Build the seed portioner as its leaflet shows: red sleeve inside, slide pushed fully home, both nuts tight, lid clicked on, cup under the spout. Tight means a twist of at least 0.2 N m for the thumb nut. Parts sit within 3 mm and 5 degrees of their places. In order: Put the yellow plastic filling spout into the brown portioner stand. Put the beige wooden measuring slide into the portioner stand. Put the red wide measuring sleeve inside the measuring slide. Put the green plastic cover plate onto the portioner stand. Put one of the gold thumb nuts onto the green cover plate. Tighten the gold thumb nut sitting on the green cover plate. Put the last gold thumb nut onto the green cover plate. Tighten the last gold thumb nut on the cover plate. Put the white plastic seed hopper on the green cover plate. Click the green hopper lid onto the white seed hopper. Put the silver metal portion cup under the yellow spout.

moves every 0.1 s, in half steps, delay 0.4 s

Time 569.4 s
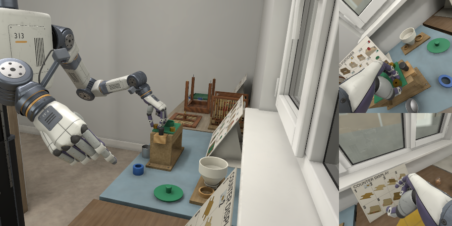C517 R471559375561571535549500413040t515509624i515585625m506544574r490540566l478539559e355516345 L491602545499600501407499537018t515471625i524438626m506437625r490457556l478458551e400574594

L500502500497618501500e588492468
L500502500499620502500
L500502500499612502500
L500502500499576502500
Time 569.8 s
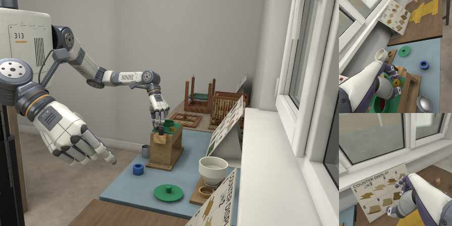C517 R471559375561571535549500413040t515509624i515585625m506544574r490540566l478539559e355516345 L491602545500600501462499592018t516471625i524439626m506437625r490457556l478458551e410560604

L500502500499534502500
hold
Lt500488496m500503499
hold
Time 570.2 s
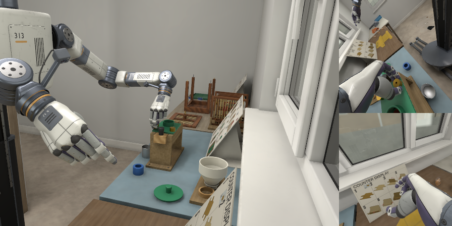C517 R471559375561571535549500413040t515509624i515585625m506544574r490540566l478539559e355516345 L491602545500600500538500593018t516471625i524438626m506437625r490457556l478458551e427558597

hold
hold
Lt500494499i499503499m500502500
Lt500499500i500499500m500500501
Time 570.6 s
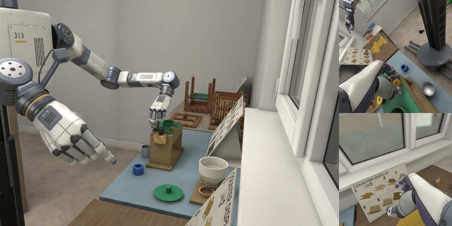C517 R471559375561571535549500413040t515509624i515585625m506544574r490540566l478539559e355516345 L490602545500600500544501590018t516471624i524438626m506437625r490457556l478458551e430558595

Lt500502500i500498500m500498500
Lt500504500i500496500m500496500
Lt500508500i500489500m500491500r500501502l500501501
Li500491500r500503503l501502505
Lt499503500i500495500r500502506l500501503
Lr500501504l501502503
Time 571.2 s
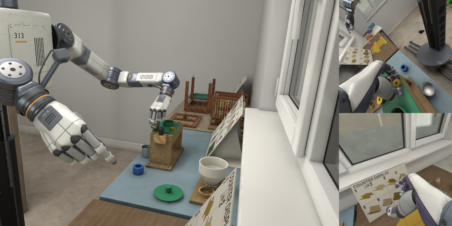C517 R471559375561571535549500413040t515509624i515585625m506544574r490540566l478539559e355516345 L490602545500600500544500590022t516473624i524436626m506436625r490457556l478458551e430558595

L498500495l501502503
L495500488t500499500r500500502
L495500479r500500502l500500502
L502500471r500500502l500500502
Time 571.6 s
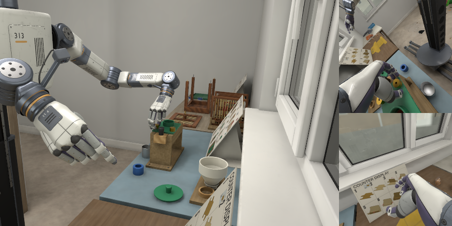C517 R471559375561571535549500413040t515509624i515585625m506544574r490540566l478539559e355516345 L490602545500600500544500590037t515480624i524427626m506427626r490460561l478460555e430558594

L505502466r500500502
L501502464t499494500r500500502
L494500465500500500500t499490499
L483500468t501487499l500499501
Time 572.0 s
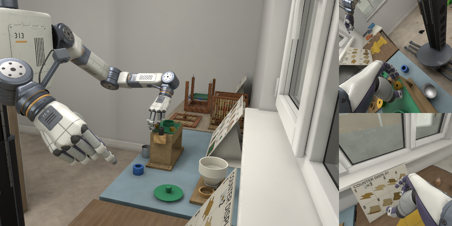C517 R471559375561571535549500413040t515509624i515585625m506544574r490540566l478539559e355516345 L490602543500600500544500590040t516482625i524427626m506427626r490460563l479461558e430559594

L476500478t504486499
L471500491t506489499
L473500504t505494499
L479500514t501502500
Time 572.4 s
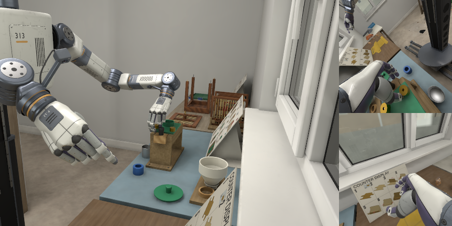C517 R472559375561571535549500413040t515509624i515585625m506544574r490540566l478539559e355516345 L490602537500600500544500590043t511485625i524427626m506427626r490460565l479461559e432560591

L489502521t499505501
L496500525t499506501
L505500528
L514502528t500508501
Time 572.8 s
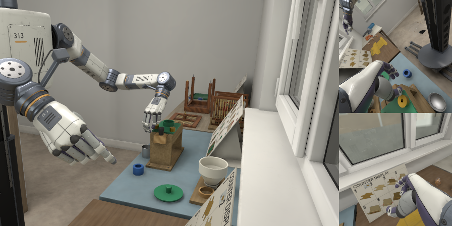C517 R471559375561571535549500413040t515509624i515585625m506544574r490540566l478539559e355516345 L485602535500600500544500590030t516472623i524427626m506427626r490460566l479461560e429561593

L524502522t498510501
L531502514t495512502
L534502500t492513501
L530502487t489510501
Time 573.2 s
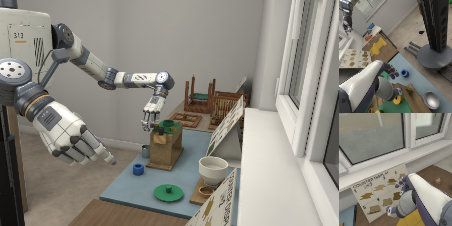C517 R471559375562571535549500413040t515509624i515585625m506544574r490540566l478539559e355516345 L484602539500600500544500590029t518471623i524427626m506427626r490460566l479461560e427560596

L520502475t488504500
L508500468t490496499
L496498469t496493499
L485498474t500492499
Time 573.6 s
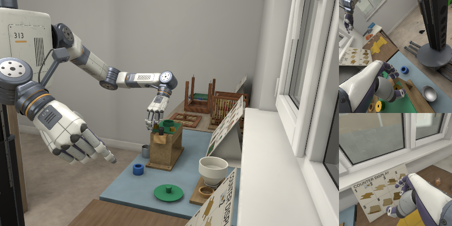C517 R471559376561571535549500413040t515509624i515585625m506544574r490540566l478539559e355516345 L488602542500600500543500590043t521485625i524427626m506427626r490460566l479461560e429559595

L479500484t503493499
L474502493t504494500
L475502505t506496500
L479500514t506499501
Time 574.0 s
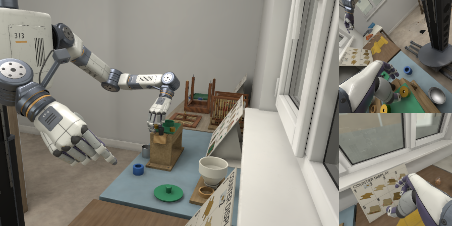C517 R471559375561571535549500413040t515509624i515585625m506544574r490540566l478539559e355516345 L490602536500600500544500590042t508485624i524427626m506427626r490460566l479461560e432561591

L488500523t505500501
L497500528t505503501
L505502528
L517502527t502507501
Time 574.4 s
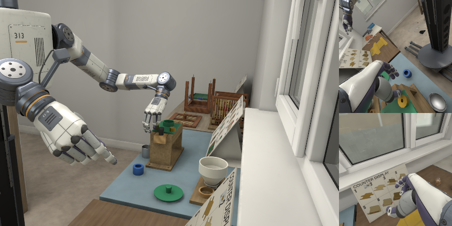C517 R471559375561571535549500413040t515509624i515585625m506544574r490540566l478539559e355516345 L485602535500600500544500590033t511476624i524427626m506427626r490460566l479461560e429561593

L524502519t499508501
L530500512t496509501
L526500502t493509500
L519500499t490507500
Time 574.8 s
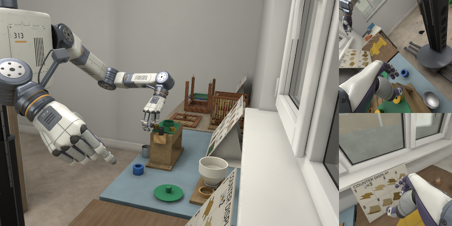C517 R471559375561571535549500413040t515509624i515585625m506544574r490540566l478539559e355516345 L484602540500600500544500590030t519472624i524427626m506427626r490460566l479461560e427560596

Lt489504500
Lt490499499
Lt492496499
L503500495t495493499
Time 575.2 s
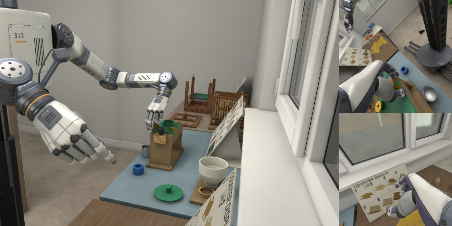C517 R471559375561571535549500413040t515509624i515585625m506544574r490540566l478539559e355516345 L488602542499600500543500590040t522482625i524427626m506427626r490460566l479461560e429559595

L506500489t498492500
L510500481t500490500
L508500472t501489499
L502500467t502488499
